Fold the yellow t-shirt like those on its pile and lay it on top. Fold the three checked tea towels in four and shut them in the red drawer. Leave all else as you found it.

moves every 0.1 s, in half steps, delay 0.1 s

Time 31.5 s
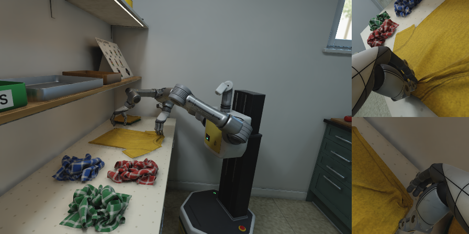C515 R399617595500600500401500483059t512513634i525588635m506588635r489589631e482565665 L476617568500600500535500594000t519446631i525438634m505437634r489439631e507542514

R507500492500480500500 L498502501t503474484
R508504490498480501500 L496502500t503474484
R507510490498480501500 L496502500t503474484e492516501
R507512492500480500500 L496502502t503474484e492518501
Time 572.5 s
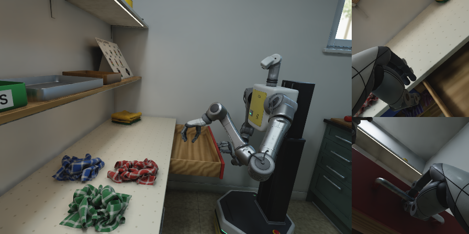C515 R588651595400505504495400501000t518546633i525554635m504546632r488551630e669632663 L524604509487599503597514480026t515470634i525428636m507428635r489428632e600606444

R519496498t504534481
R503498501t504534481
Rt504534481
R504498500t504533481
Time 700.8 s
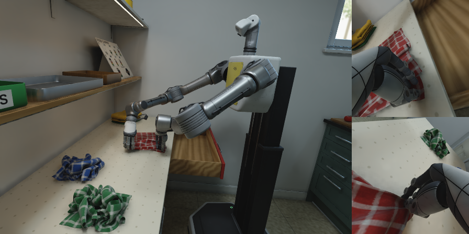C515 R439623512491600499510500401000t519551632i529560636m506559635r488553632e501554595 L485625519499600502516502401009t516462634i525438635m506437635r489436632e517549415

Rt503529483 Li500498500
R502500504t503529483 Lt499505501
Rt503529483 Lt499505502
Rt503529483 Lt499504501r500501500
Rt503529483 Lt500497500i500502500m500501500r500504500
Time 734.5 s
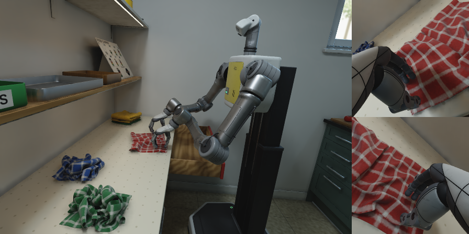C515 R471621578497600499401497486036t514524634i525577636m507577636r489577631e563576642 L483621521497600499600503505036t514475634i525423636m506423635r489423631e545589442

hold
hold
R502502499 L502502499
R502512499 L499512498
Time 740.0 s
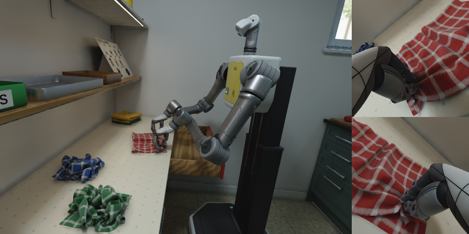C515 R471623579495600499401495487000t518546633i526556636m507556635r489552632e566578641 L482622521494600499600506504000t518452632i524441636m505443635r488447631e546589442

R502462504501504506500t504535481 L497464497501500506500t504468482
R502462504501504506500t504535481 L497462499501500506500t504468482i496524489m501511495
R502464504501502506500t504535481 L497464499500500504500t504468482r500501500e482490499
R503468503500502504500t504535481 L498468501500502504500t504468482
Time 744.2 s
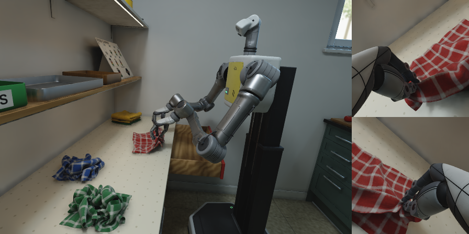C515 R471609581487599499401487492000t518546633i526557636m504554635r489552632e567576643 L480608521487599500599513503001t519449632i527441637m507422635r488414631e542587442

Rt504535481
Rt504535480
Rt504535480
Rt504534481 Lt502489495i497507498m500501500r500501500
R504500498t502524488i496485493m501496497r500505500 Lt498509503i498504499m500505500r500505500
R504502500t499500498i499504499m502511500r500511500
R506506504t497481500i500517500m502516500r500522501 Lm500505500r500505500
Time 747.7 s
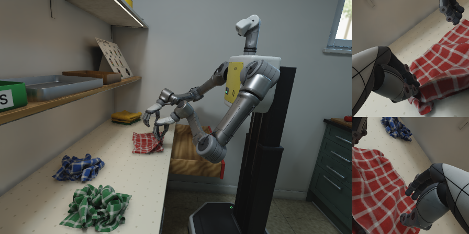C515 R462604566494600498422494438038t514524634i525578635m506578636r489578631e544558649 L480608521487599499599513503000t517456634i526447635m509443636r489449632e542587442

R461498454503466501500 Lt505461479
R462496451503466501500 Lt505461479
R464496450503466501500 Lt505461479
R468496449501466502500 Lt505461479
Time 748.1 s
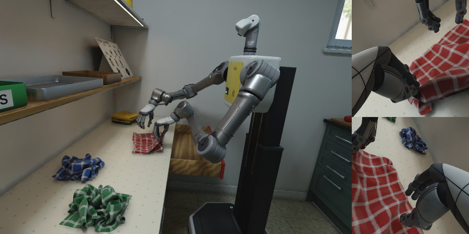C515 R453604556494600500441496420038t514524634i525578635m506578636r489578631e530553644 L480608521487599499599513503000t517456634i526447635m509443636r489449632e542587442

R473496446503466501500 Lt505461479
R479496444503466501500 Lt505461479
R483498444503466501500 Lt505461479
R489500441503466501500 Lt505461479
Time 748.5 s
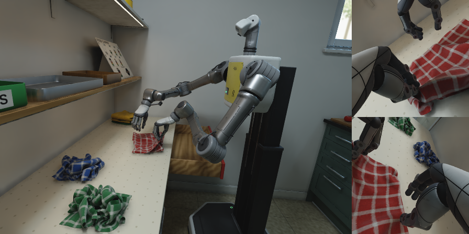C515 R447604544494600500463498407038t514524634i525578635m506578636r489578631e517548635 L480608521487599499599513503000t517456634i526447635m509443636r489449632e542587442

R492504438502466499500 Lt505461479
R492510433502466499500 Lt505461479
R493516431502468499500 Lt505461479
R495518432502468499500 Lt505461479
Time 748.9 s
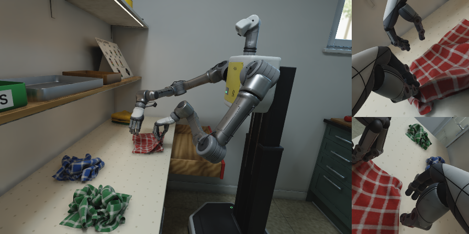C515 R445606531494600500489499401038t514524634i525578635m506578636r489578631e507546623 L480608521487599499599513503000t517456634i526447635m509443636r489449632e542587442

R498516437502472499500 Lt505461479
R500512447500476500500 Lt505461479
R502510462500482500500 Lt505461479
R502504475501490502500 Lt505461479
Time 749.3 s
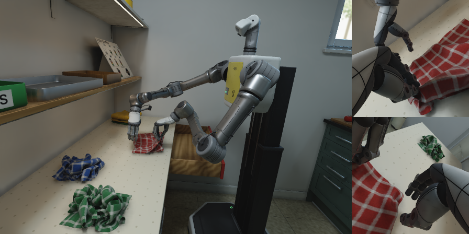C515 R444610518495600500509500400038t514524634i525578635m506578636r489578631e500546608 L480608520487599500599513503000t517456634i526447635m509443636r489449632e542587442

Lt505461479
Lt505461479
R503498501500500500500 Lt505461479
Lt505461479
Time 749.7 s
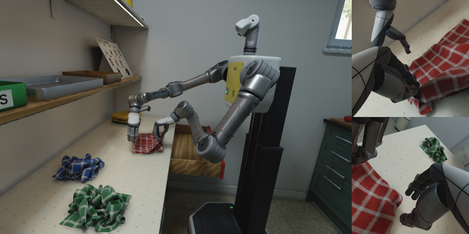C515 R444610516494600500512501401038t514524634i525578635m506578636r489578631e499546605 L480608520487599500599513503000t517456634i526447635m509443636r489449632e542587442

Lt505461479
Lt505461479
Lt505461479
Lt505461479
Lt505461479
R502496510500506500500 Lt505461479
R504492523500512500500 Lt505461479
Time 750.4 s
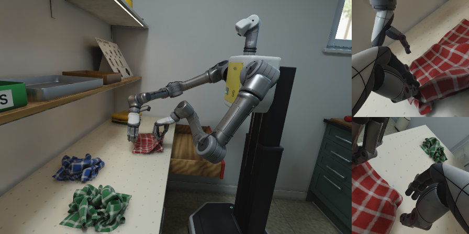C515 R444610516495600500512501401038t514524634i525578635m506578636r489578631e499546605 L480608520487599500599513503000t517457634i526447635m509443636r489449632e542587442

R504488538498520501500 Lt505461479
R505484550498528501500 Lt505461479
R509482559498532501500 Lt505461479
R510484561498534501500e534498566 Lt505461479
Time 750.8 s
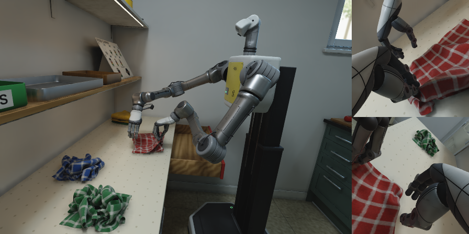C515 R444608526494600500494500400038t514524634i525578635m506578636r489578631e503546614 L480608520487599500599513503000t517456634i526447635m509442636r489449632e542587442

R512486560498536501500e537500562 Lt505461479
R513488558498536501500 Lt505461479
R515492557498536501500 Lt505461479
R517496556498534501500 Lt505461479
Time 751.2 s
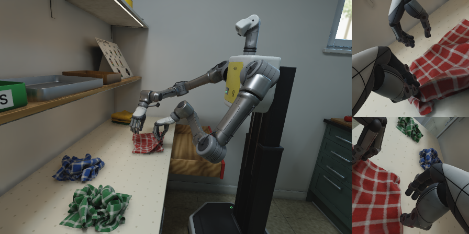C515 R447605539494600500468498405038t514524634i525578635m506578636r489578631e512547628 L480608521487599500599513503000t517456634i526447635m509442636r489449632e542587442

R520498554498534501500 Lt505461479
R524500553497536499500 Lt505461479
R529502553499536498500 Lt505461479
R532502551499536498500 Lt505461479
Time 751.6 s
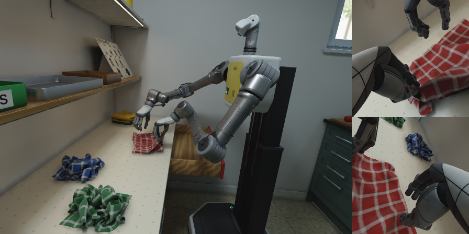C515 R451605551494600500444496417038t514524634i525578635m506578636r489578631e523551638 L480608521487599500599513503000t517456634i526447635m509442636r489449632e542587442

R538502549497536499500 Lt505461479
R540502550499536498500 Lt505461479
R541502547498534496500 Lt505461479
R540504544498534496500 Lt505461479
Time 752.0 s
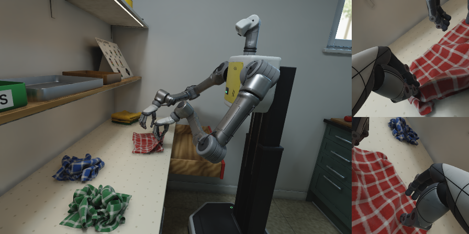C515 R459605563495600499423496436038t514524634i525578635m506578636r489578631e536556646 L480608521487599500599513503000t517456634i526447635m509442636r489449632e542587442

R537504543499536498500 Lt505461479
R535504539499536498500 Lt505461479
R533508538499536498500 Lt505461479
R528514533502536499500 Lt505461479
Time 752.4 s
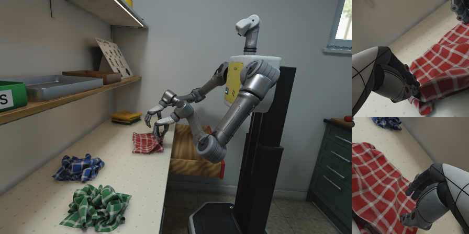C515 R466606572497600498409496459038t514524634i525578635m506578636r489578631e548560650 L480608521487599500599513503000t517456634i526447635m509442636r489449632e542587442

R526518528502532499500 Lt505461479
R521520521502528499500 Lt505461479
R516516515503522501500 Lt505461479
R513512509503516501500 Lt505461479
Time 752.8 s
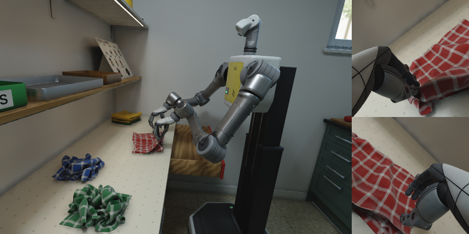C515 R471610578497600499402497481038t514524634i525578635m506578636r489578631e557567649 L480608521487599500599513503000t517456634i526447635m509442636r489449632e542587442

R509506505 Lt505461479
R503502501500502500500 Lt505461479
Lt505461479
Lt505461479
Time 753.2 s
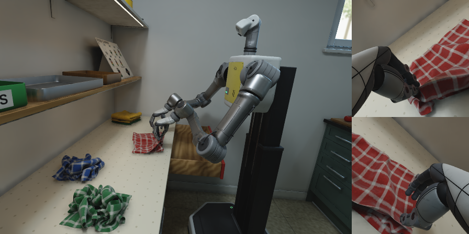C515 R472612580496600499401496486038t514524634i525578635m506578636r489578631e560569648 L480608521487599500599513503000t517456634i526447635m509442636r489449632e542587442

Lt505461479
Lt505461479
Lt505461479
R504498498t500503500i500499500m500498500r500498500 Lt505461479
R505500502t500502500i500499500m500499500r500497500 Lt505461479
R509504505500502500500t501507499i500497500m500498500 Lt505461479
R511510506t500501500i500499500r500499500 Lt505461479
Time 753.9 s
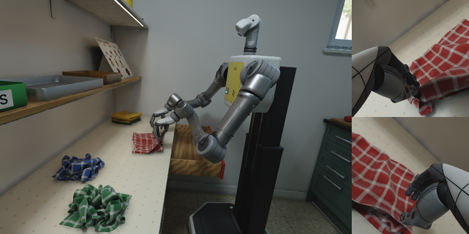C515 R472612580496600499401496486035t514526634i525577635m506577636r489576631e560569648 L480608521487599500599513503000t517457634i526447635m509442636r489449632e542587442

R514514507502502499500t500501500 Lt505461479
R512518508t500498500i500499500m500499500 Lt505461479
R510520507500502500500m500499500 Lt505461479
R506522504 Lt505461479
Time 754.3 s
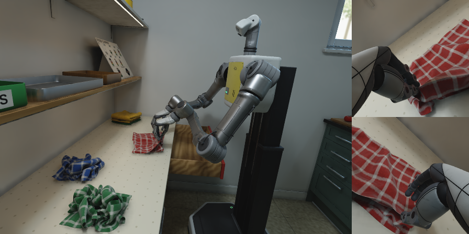C515 R475616582497600500401497488032t515527634i525575635m506576636r489575631e563570648 L480608521487599500599513503000t517457634i526447635m509442636r489449632e542587442

R504520500 Lt505461479
R502514499 Lt505461479
R502510499 Lt505461479
Lt505461479
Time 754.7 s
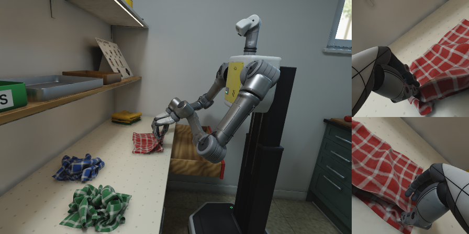C515 R475620582497600500401497488032t515526634i525575635m506575636r489575631e566571647 L480608521487599500599513503000t517457634i526447635m509442636r489449632e542587442

Lt505461479
Lt505461479
Lt505461479
Lt505461479
R502504499 Lt505461479
R501516497 Lt505461479
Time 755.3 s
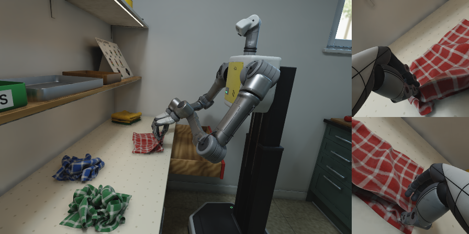C515 R475621582497600500401497488032t515526634i525575635m506575636r489575631e566572647 L480608521487599500599513503000t517457634i526447635m509442636r489449632e542587442

R501524497 Lt505461479
R502522499 Lt505461479
R502516499 Lt505461479
R502510499 Lt505461479
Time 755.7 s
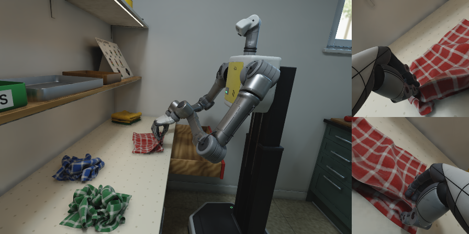C515 R475625582497600500401497488032t515526634i525575635m506575636r489575631e567574646 L480608521487599500599513503000t517457634i526447635m509442636r489449632e542587442

Lt505461479
R502506499t500502500i500499500m500499500r500497500 Lt505461479
R502504499t500506499i500496499m500497499r500494500 Lt505461479
Rt500508499i500495499 Lt505461479
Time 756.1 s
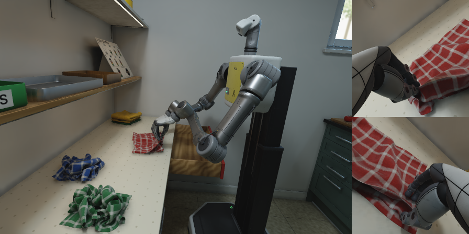C515 R475625582497600500401497488031t515527634i525574635m506574636r489574631e567573646 L480608521487599500599513503000t517457634i526447635m509442636r489449632e542587442

Rt500508499 Lt505461479
Rt500507499i500499500m500499500 Lt505461479
R501502497t500504499m500499500r500498500 Lt505461479
Rt500502500 Lt505461479
Ri500501500 Lt505461479
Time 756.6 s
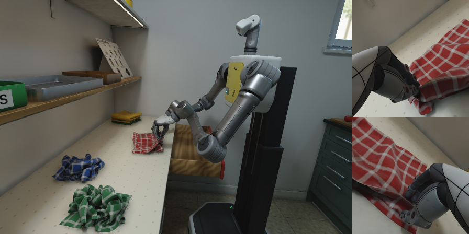C515 R475625583497600500401497488025t515530633i525570635m506572635r489569631e567574646 L480608521487599500599513503000t517457634i526447635m509442636r489449632e542587442

Rt500503500i500499500m500499500 Lt505461479
Rt501515496i499493498m500496499 Lt505461479
Rt503529490i498485496m500492498r500499500 Lt505461479
Rt504534485i498482493m500490496 Lt505461479
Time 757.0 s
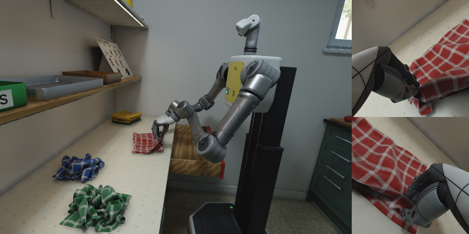C515 R475625582497600500401497488013t517538632i524566633m506569634r489568631e567574646 L480608521487599500599513503000t517457634i526447635m509442636r489449632e542587442

Rt502523489i499486495m500491497r500497500 Lt505461479
R504500498t501519491i499486495m500492498r500497500 Lt505461479
R502502499t501519491i498485495r500497500 Lt505461479
R502504499t501520490i498484494m499491497r500497500 Lt505461479
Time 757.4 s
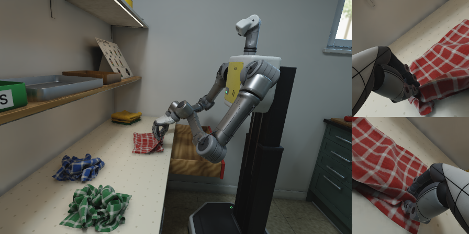C515 R475626582497600500401497488000t519549629i525563633m507564633r489565631e567574645 L480608521487599500599513503000t517457634i526447635m509442636r489449632e542587442

Rt502521490i498483494m499490497r500496500 Lt505461479
Rt502522489i498482493 Lt505461479
Rt502522489 Lt505461479
R502504499t502521490i497483493m500490496r500498500 Lt505461479
Rt501519492i497484494m500490497 Lt505461479
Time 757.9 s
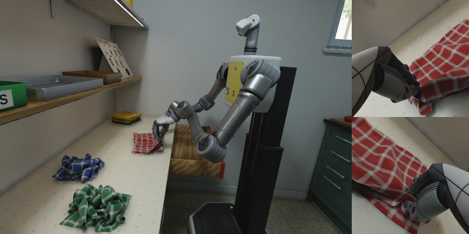C515 R475626582496600500401496488000t519548630i525562634m506563634r489560631e567574645 L480608520487599500599513503000t517457634i526447635m509442636r489449632e542587442

R504502498t501517493i497485495m500491497 Lt505461479
Rt501516493i497486495r500499500 Lt505461479
Rt501514494i497487495m500491497r500498500 Lt505461479
R502502499t500511496i498488496m500492498 Lt505461479
Rt500509497i499490496m500493498 Lt505461479
Rt500507498i499491497m500494498 Lt505461479
Rt500505499i499492497r500499500 Lt505461479
Rt499503499i499493498m499495498 Lt505461479
Rt499502499i499494498m499496498 Lt505461479
Rt501513495i498488496m499493497 Lt505461479
Rt502525488i497482492m500490495 Lt505461479
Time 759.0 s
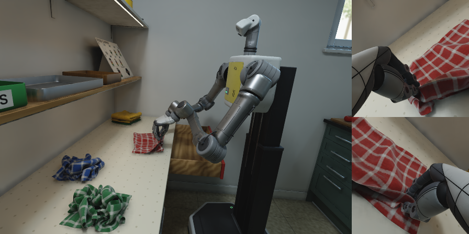C515 R475625582496600500401496488000t518546631i525561635m506561635r489556631e567574645 L480608521487599500599513503000t517457634i526447635m509442636r489449632e542587442

Rt503529485i496480491m500489495 Lt505461479
Rt503528485m499488495 Lt505461479
Rt503528485i498479490 Lt505461479
Rt503528485 Lt505461479
Rt503528485i502478490 Lt505461479
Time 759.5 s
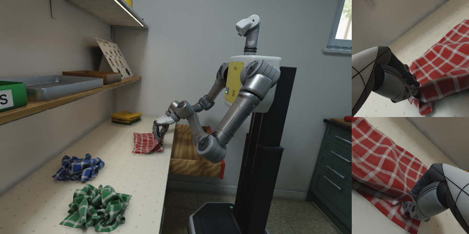C515 R475625582497600500401497488000t518547631i520562635m505559634r489556631e567574645 L480608520487599500599513503000t517457634i526447635m509442636r489449632e542587442

Rt503528485m501490495r500499500 Lt505461479
Rt503528485 Lt505461479
Rt503527485i502477490 Lt505461479
R502498499t503527485 Lt505461479
